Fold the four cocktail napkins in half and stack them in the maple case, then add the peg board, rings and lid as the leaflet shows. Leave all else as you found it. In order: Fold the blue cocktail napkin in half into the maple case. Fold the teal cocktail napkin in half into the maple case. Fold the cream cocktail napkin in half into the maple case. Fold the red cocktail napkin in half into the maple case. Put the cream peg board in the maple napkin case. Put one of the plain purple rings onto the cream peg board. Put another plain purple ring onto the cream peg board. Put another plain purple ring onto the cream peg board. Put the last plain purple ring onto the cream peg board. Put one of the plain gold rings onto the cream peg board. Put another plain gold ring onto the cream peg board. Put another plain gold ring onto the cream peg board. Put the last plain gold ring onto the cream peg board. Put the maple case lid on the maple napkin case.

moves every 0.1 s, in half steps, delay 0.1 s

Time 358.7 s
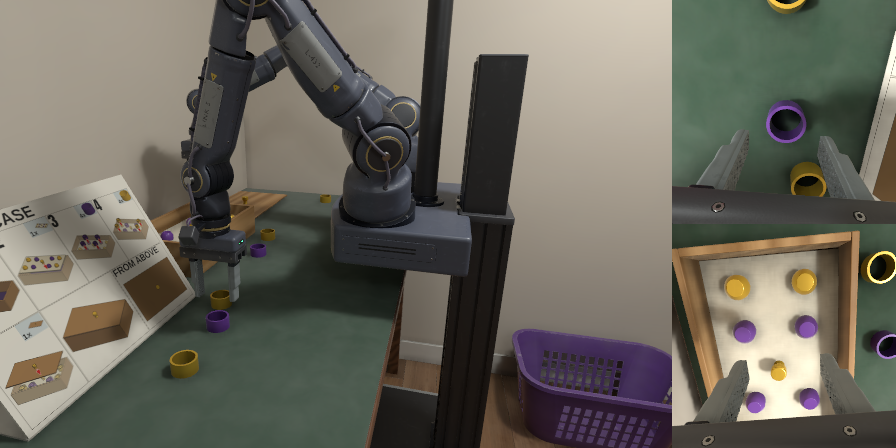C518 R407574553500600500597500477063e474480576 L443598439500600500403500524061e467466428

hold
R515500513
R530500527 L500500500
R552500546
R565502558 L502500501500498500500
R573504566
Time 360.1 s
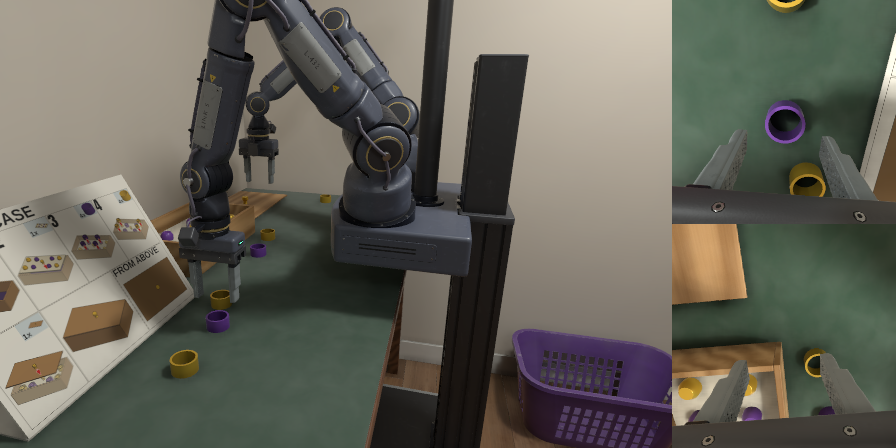C518 R442576585499600500597501477063e499465596 L443599439500600500403500523064e467466428

R574502564
R573504566 L500500500
R573504566 L500500500500498500503
R575506565
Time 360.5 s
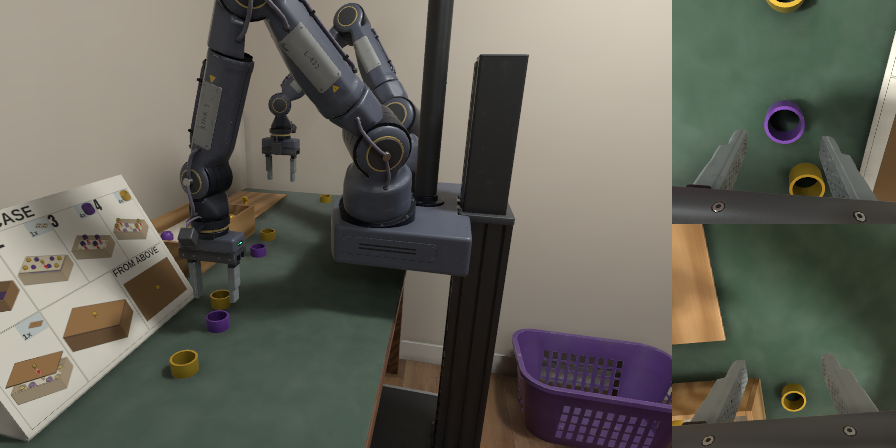C518 R457577598499600500597501477066e511461601 L443599439500600500403500523064e466467428

R574504562 L502500501
R577506559 L502502501
R579510553
R582514548 L501502498
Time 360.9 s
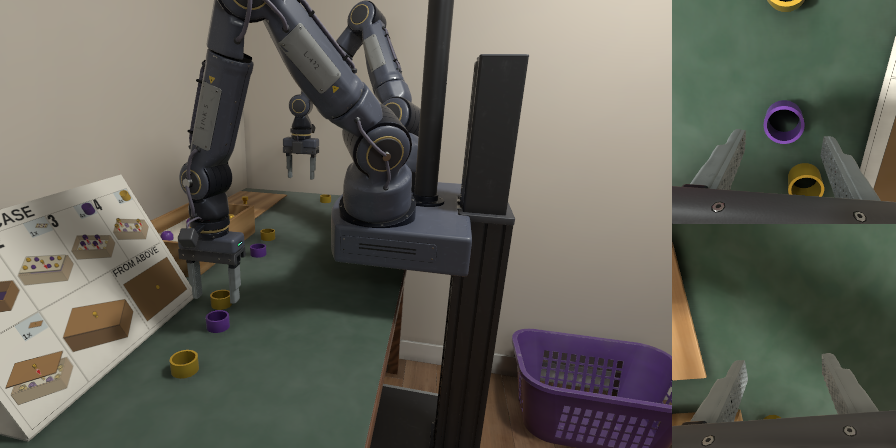C518 R472578611499600500597501477066e522459604 L442599439500600500403500523067e466467428

R583516544
R585518538 L501502498
R588520533 L502502501
R589522531 L502502501
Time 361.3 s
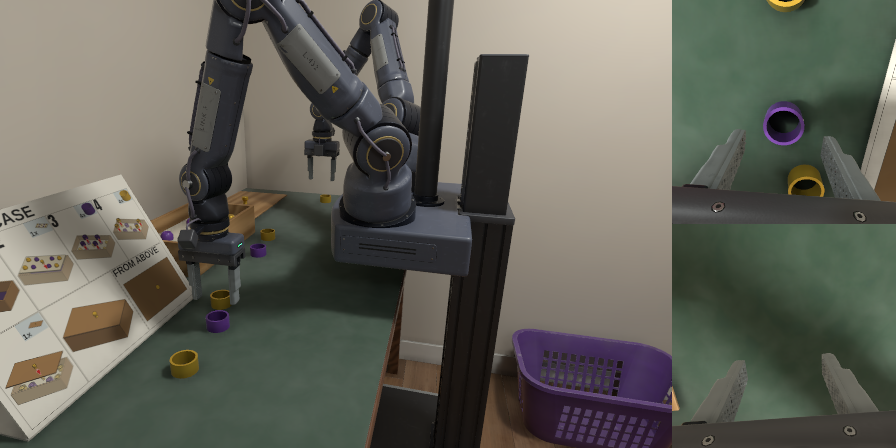C518 R489582620499600500597501477066e530458606 L442600439500600500403500523067e465467428

R591522532 L502502499
R593524532 L501502498
R589522531 L502502499
R591524530 L502502501
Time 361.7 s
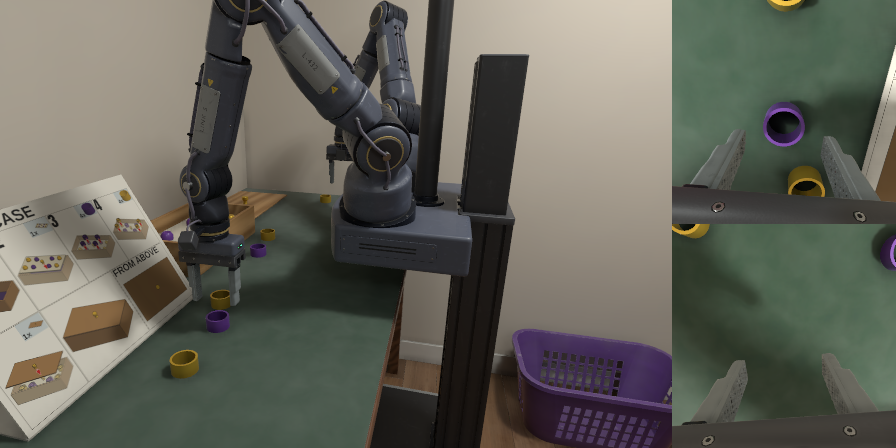C518 R507587627499600500597501477066e537458607 L442601439500600500403500523067e465468428

R591524530 L502504501
R588524529
R589524529 L502504499
R588528527 L502504499
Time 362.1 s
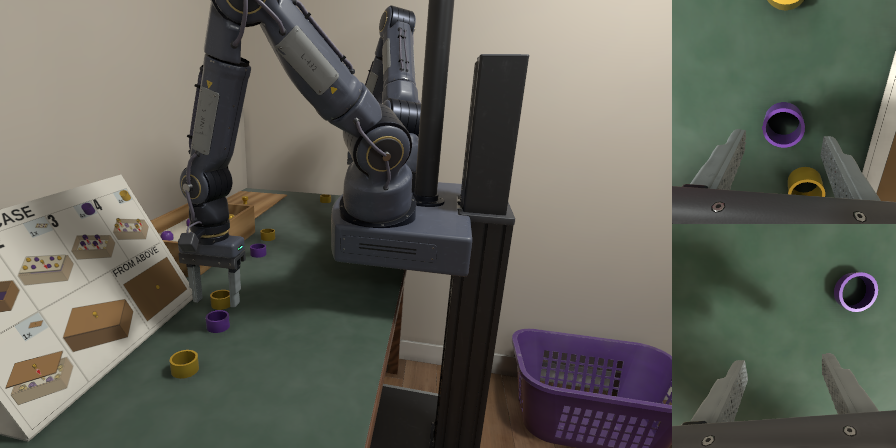C518 R525592633499600500597501477066e544461611 L442601439500600500403500523067e464468428

R582532525 L502506499
R573538522 L500506500
R556538516 L500506500
R540534507 L500506500
